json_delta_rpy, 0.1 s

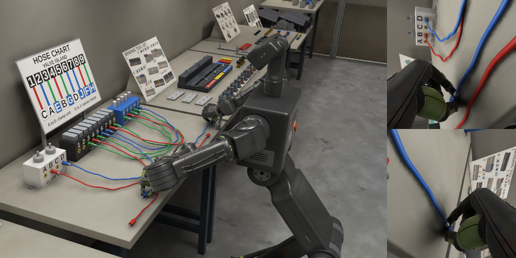R 391 -457 862, 7 -67 -74, 100 0 9, 1, tips 12 34 124, 16 57 125, 6 44 68, -10 40 59, -21 40 54. L 393 273 862, 10 67 -74, -99 5 -9, 1, tips 12 -35 124, 16 -58 126, 7 -44 69, -10 -40 61, -21 -40 55. Base. Camera -241 1544 1804, 31 -85 -43, -93 -36 5

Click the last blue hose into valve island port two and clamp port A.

{"right": {"grip": 0.00, "index": {"index_x": 0.0, "index_y": -1.1, "index_z": -0.6}, "middle": {"middle_x": 0.0, "middle_y": 0.1, "middle_z": -1.2}, "little": {"little_x": -0.5, "little_y": -0.3, "little_z": -1.1}}, "left": {"position": {"x": 0.4, "y": -0.3, "z": 0.5}, "grip": 0.00, "index": {"index_x": 0.3, "index_y": 1.1, "index_z": -0.6}}}
